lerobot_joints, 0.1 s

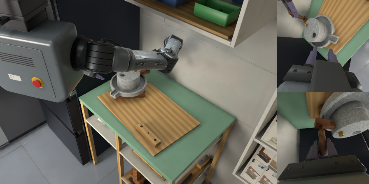R joints 58 40 -62 50 -61 22 22, 634 -268 215, 25 69 -68, -94 34 0, 28. L joints 24 18 -60 118 -42 -76 6, 387 -73 251, 53 -35 -77, -78 15 -61, 38. Torso joints 688. Base. Camera -619 -580 1125, 71 21 -67, 29 -96 1
{"right_j1.pos": 57.7, "right_j2.pos": 39.7, "right_j3.pos": -62.4, "right_j4.pos": 49.8, "right_j5.pos": -60.7, "right_j6.pos": 22.2, "right_j7.pos": 21.9, "right_grip.pos": 29, "left_j1.pos": 24.4, "left_j2.pos": 18.3, "left_j3.pos": -60.5, "left_j4.pos": 118.4, "left_j5.pos": -41.9, "left_j6.pos": -75.9, "left_j7.pos": 5.6, "left_grip.pos": 41, "t1.pos": 687.8, "forward.pos": 0.0, "left.pos": 0.0, "turn_left.pos": 0.0}

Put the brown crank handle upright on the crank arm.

{"right_j1.pos": 57.4, "right_j2.pos": 38.8, "right_j3.pos": -63.0, "right_j4.pos": 48.0, "right_j5.pos": -60.1, "right_j6.pos": 22.9, "right_j7.pos": 20.9, "right_grip.pos": 0, "left_j1.pos": 24.4, "left_j2.pos": 18.3, "left_j3.pos": -60.4, "left_j4.pos": 118.4, "left_j5.pos": -42.0, "left_j6.pos": -75.9, "left_j7.pos": 5.6, "left_grip.pos": 41, "t1.pos": 687.8, "forward.pos": -0.1, "left.pos": -0.1, "turn_left.pos": 0.0}
